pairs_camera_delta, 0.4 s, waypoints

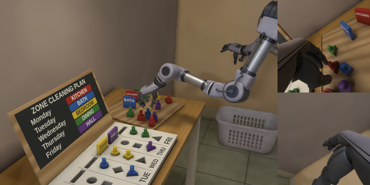R 589 -234 1977, -8 42 90, -60 -74 29, 96, tips 15 -12 123, 26 105 124, 5 106 125, -16 106 122, -40 102 103. L 46 62 1542, -1 92 40, 97 12 -23, 26, tips 15 -27 125, 22 -67 126, 5 -67 125, -11 -40 66, -27 -38 59. Base. Camera 745, 0 -92 -38

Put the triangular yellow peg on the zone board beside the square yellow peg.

R: position x=+0 y=+0 z=+0 rotation rx=-0.1 ry=-0.1 rz=+0.0 thumb thumb_x=+0 thumb_y=+0 thumb_z=+0 | L: position x=+35 y=-55 z=+134 rotation rx=-0.7 ry=+10.9 rz=+4.2 grip=-1 thumb thumb_x=+0 thumb_y=+0 thumb_z=+0 index index_x=+0 index_y=+0 index_z=+0 middle middle_x=+0 middle_y=+0 middle_z=+0 ring ring_x=+0 ring_y=+0 ring_z=+0 little little_x=+0 little_y=+0 little_z=+0 | base forward=+0 left=+0 turn_left=+0.0
